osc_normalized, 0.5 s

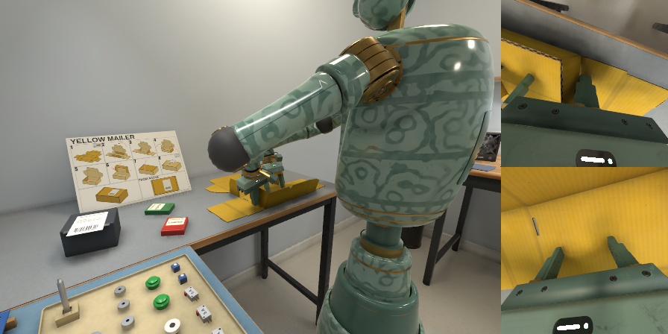R 429 -30 17, -34 6 -94, 18 98 0, 80. L 401 153 30, 13 -27 -95, 19 95 -24, 0. Base. Camera -108 780 374, 62 -74 -25, -77 -64 -1

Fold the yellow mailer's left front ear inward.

[0.000, 0.000, 0.000, 0.000, 0.000, 0.000, -0.46, -0.085, -0.272, 0.010, 0.042, 0.239, -0.060, 1.00, 0.000, 0.000, 0.000]
